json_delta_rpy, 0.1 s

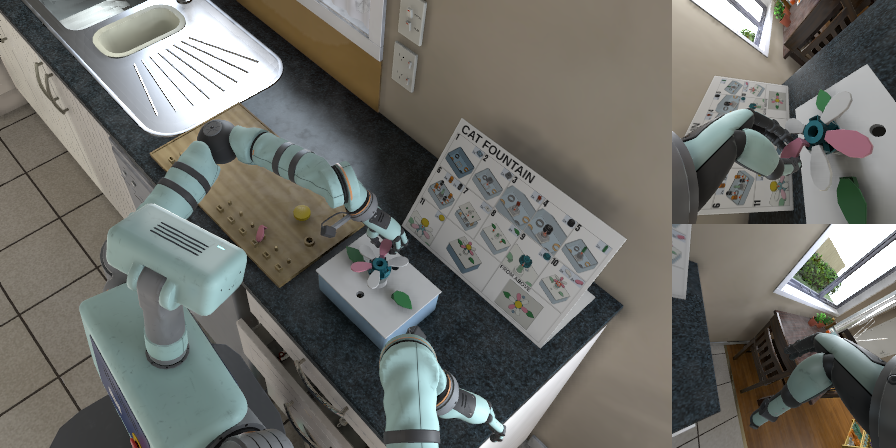R 365 -363 284, 0 0 -100, 64 -77 0, 81, tips 13 -10 103, 18 89 104, 3 90 105. L 536 30 151, 13 8 -99, -58 82 -1, 18, tips 13 -24 104, 20 -53 106, 5 -55 105. Base. Camera 5 -535 1269, 35 48 -80, 81 -58 0

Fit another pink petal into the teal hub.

{"left": {"grip": 0.20, "thumb": {"thumb_x": -0.9, "thumb_y": 6.1, "thumb_z": 1.0}, "index": {"index_x": 0.1, "index_y": -4.1, "index_z": 1.1}, "middle": {"middle_x": 0.1, "middle_y": -4.0, "middle_z": 1.0}}}
